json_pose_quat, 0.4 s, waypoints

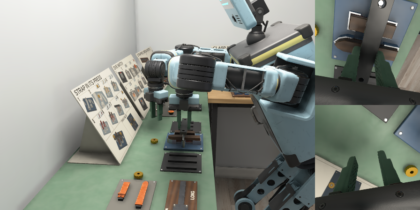R 510 -23 72, 0 0 -100, -70 71 0, 35. L 388 102 80, 0 0 -100, -100 4 0, 25. Base. Camera 379 1185 500, 10 -95 -30, -100 -10 -2
{"right": {"position": [0.510, -0.023, 0.072], "rotation": [0.001, 0.380, -0.925, 0.002], "gripper": 0.035}, "left": {"position": [0.388, 0.102, 0.080], "rotation": [0.002, 0.692, -0.722, 0.000], "gripper": 0.025}, "base": [0.000, 0.000, 0.000]}

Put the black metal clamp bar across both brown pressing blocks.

{"left": {"position": [0.388, 0.101, 0.062], "gripper": 0.000}}
